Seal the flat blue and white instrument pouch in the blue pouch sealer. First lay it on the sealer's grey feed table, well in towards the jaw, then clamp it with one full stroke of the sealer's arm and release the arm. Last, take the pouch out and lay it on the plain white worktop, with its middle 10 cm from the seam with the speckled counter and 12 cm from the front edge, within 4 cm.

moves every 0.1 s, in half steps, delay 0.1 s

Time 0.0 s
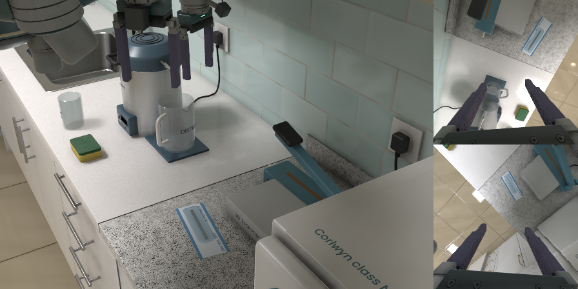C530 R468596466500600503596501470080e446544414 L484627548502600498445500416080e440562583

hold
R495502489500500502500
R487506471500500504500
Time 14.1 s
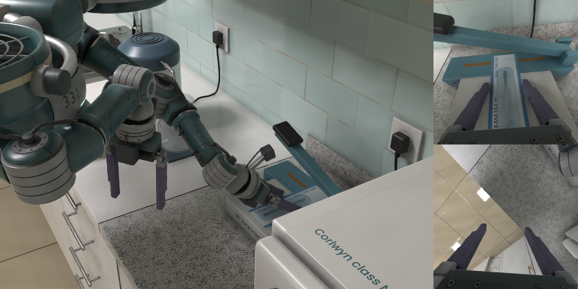C530 R460649452494600504595507469080e439597400 L538688501567562540551500414069e464626514

L498502502500498500511
hold
hold
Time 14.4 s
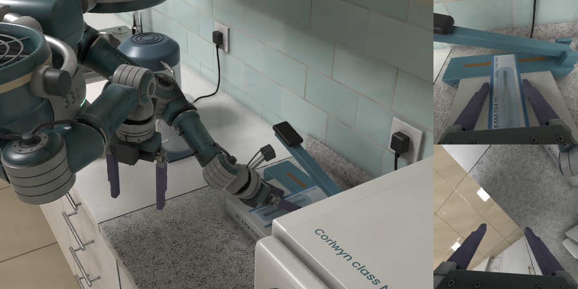C530 R460649451494600504595507469080e439597400 L538688501567562540551500414069e464626514

hold
hold
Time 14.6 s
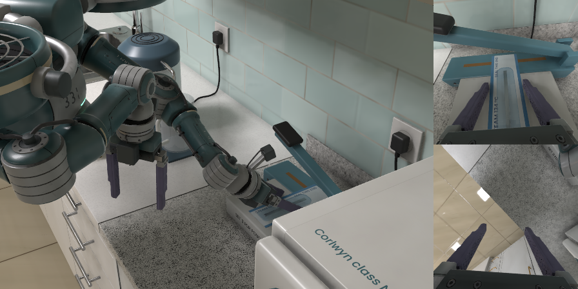C530 R460649451494600504595507469080e439597400 L538688501567562540552500414075e464626513

hold
L498498498
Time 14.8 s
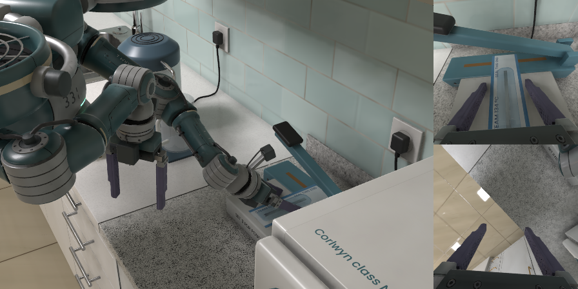C530 R460649452494600504595507469080e439597400 L538688501567562540552500414080e464626514

L494476499
L492450505500500500460
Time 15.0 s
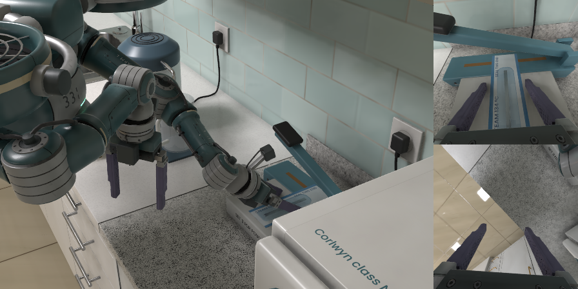C530 R460649451494600504595507469080e439597400 L537688501567562540552500414080e464626514

L491428525500500500460e534460573
L485416546502500500460
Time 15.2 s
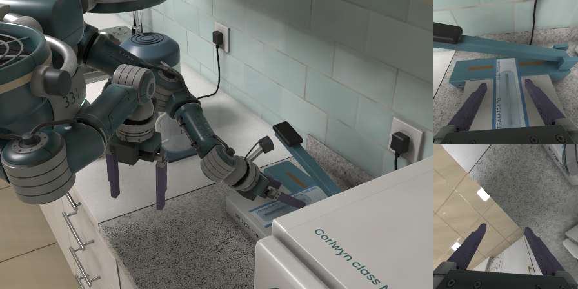C530 R460649451494600504595507469080e439597400 L537681502567562540552500414080e466624518

L481408563502500500460
L482408568502500498460
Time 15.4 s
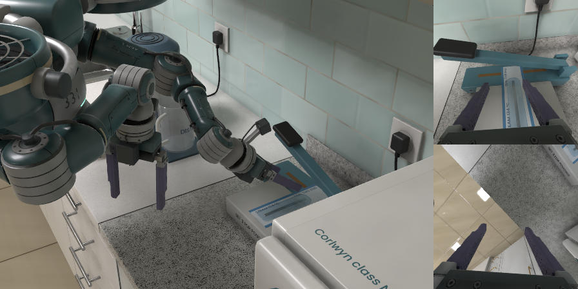C530 R460649451494600504595507469080e439597400 L535672507567562540551500414065e470619527

L486412572502498498460
L492420571502498500460
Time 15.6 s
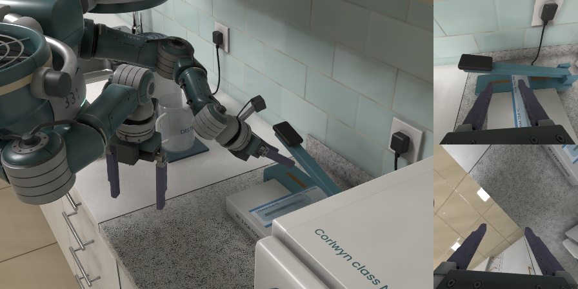C530 R460649452494600504595507469080e439597400 L533663514568561540551500414047e471614538

L506444574500498500460
L520474572500498500467
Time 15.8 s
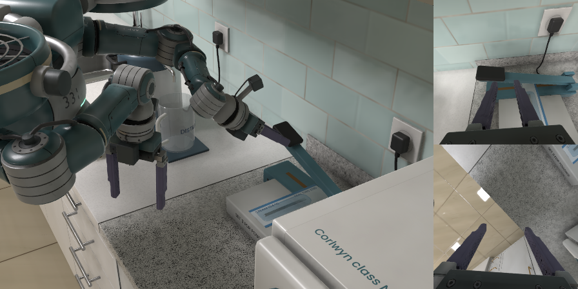C530 R460649452494600504595507469080e439597400 L532655522568561540551500414029e471609546

L527494561
L527504547502500500500
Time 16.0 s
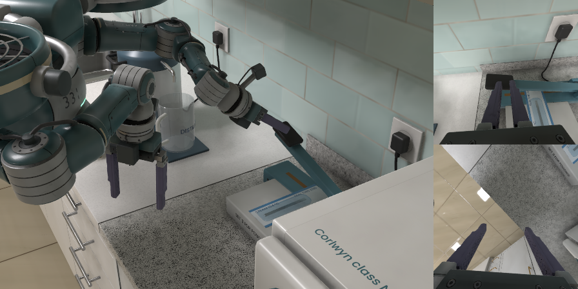C530 R460649452494600504595507469080e439597400 L535653529568561541552500414011e469607552

L517506526
hold
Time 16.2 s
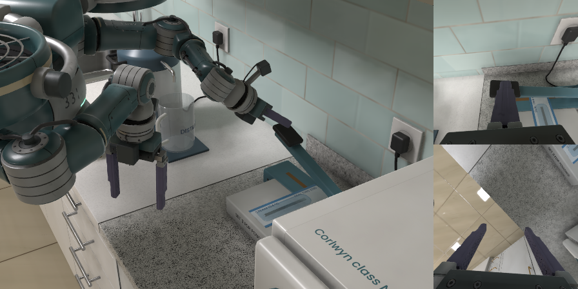C530 R460649452494600504595507469080e439597400 L537654533568561541552500414000e468607555

hold
hold
L500520500
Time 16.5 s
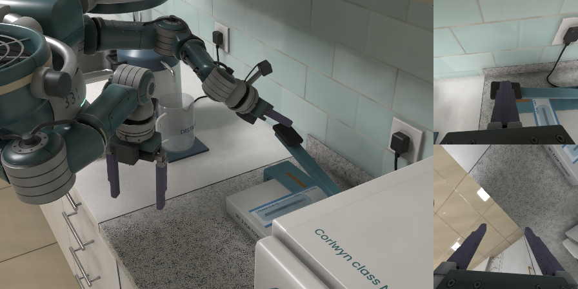C530 R460649451494600504595507469080e439597400 L538654534568561541552500414000e468607555

L498542504
L495558509
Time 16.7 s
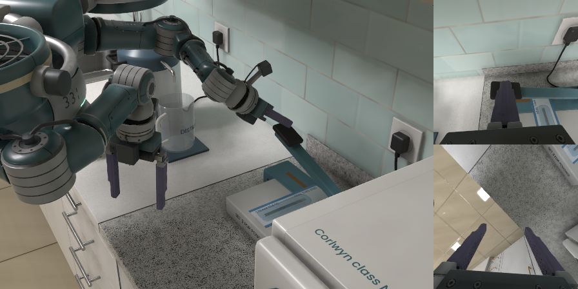C530 R460649452494600504595507469080e439597400 L538655534568561541552500414000e468608555

L493562513
L490570515
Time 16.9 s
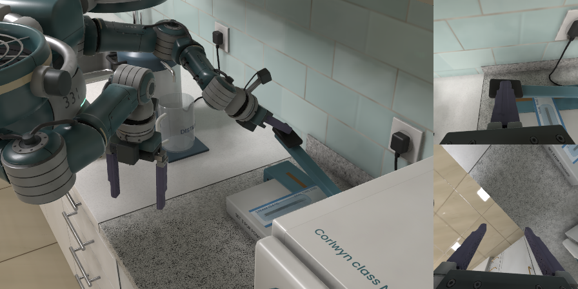C530 R460649452494600504595507469080e439597400 L538660534568561541552500414000e467610555

L489570513
L489566509
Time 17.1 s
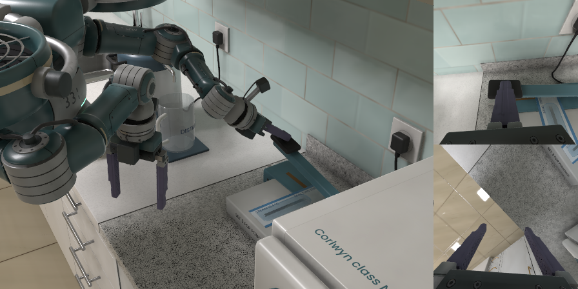C530 R460649452494600504595507469080e439597400 L537666536569560541551500414000e467613555

L491560507
L491554505e499514490
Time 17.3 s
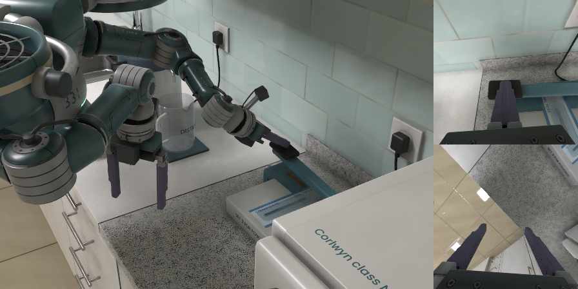C530 R460649452494600504595507469080e439597400 L537671537569560541552500414000e466615554

L490550503
L492538501
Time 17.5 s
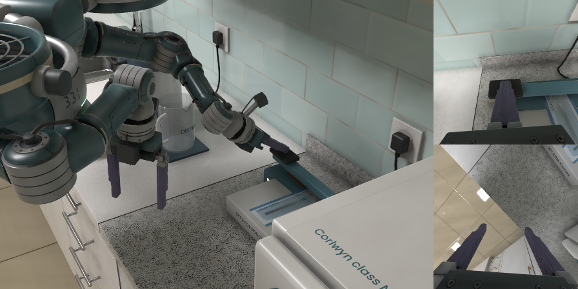C530 R460649452494600504595507469080e439597400 L537675537569559542552500414000e466617553

hold
hold
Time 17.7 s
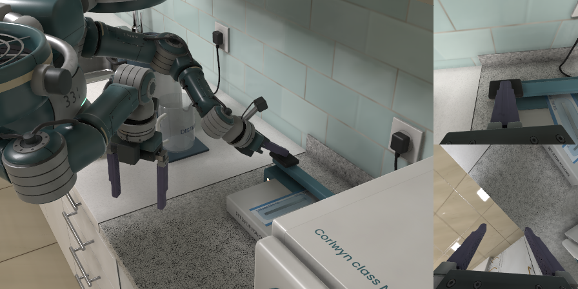C530 R460649452494600504595507469080e439597400 L537677538569559542552500414000e466617553

hold
L490498497
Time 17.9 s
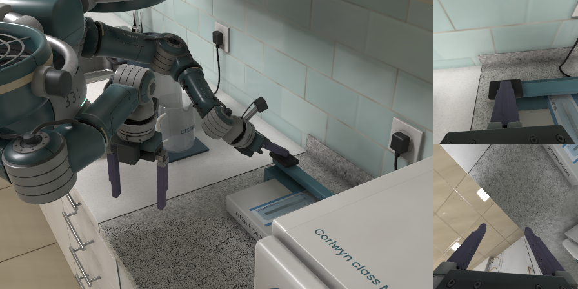C530 R460649452494600504595507469080e439597400 L537677538569559542552500414000e466617553

L491472493
L495452491
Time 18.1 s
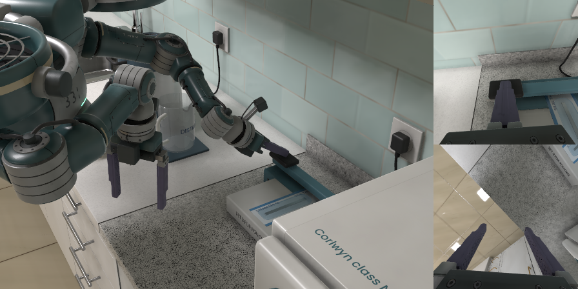C530 R460649452494600504595507469080e439597400 L537676537569559542552500414000e466617553

L497444488499500506540
L499436488498500504540
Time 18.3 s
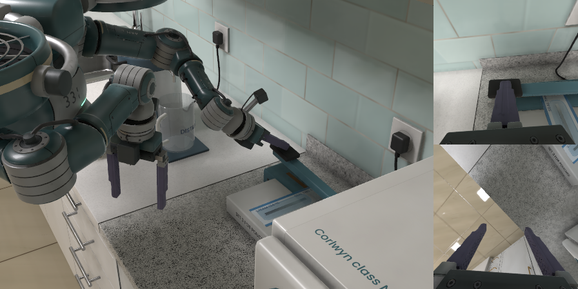C530 R460649452494600504595507469080e439597400 L537670536569559541551500414000e466614554

L500432484498500504540
L486444467498498504540
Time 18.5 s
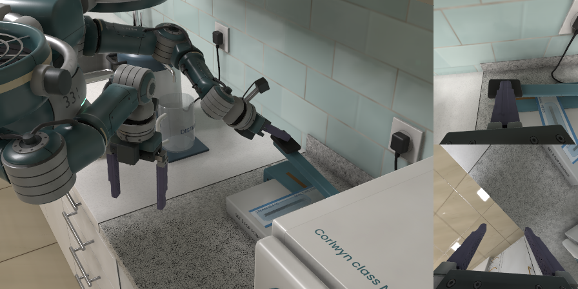C530 R460649452494600504595507469080e439597400 L537662535569560541551500414000e467611555

L470460449500498502540
L463488426500500500540
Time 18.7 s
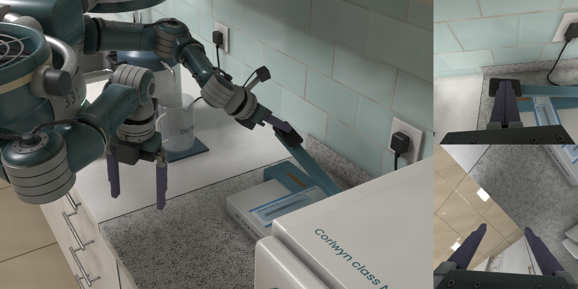C530 R460649452494600504595507469080e439597400 L536656532568561541552500414004e468608554

L468516413500500500540
L482542409500500500540
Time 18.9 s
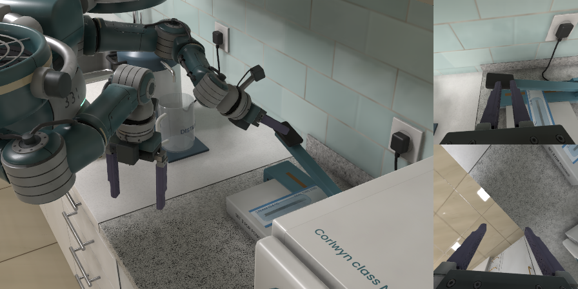C530 R460649452494600504595507469080e439596400 L533654525568561541551500414022e469608550

L494556414500500500540
L503562417500502500540
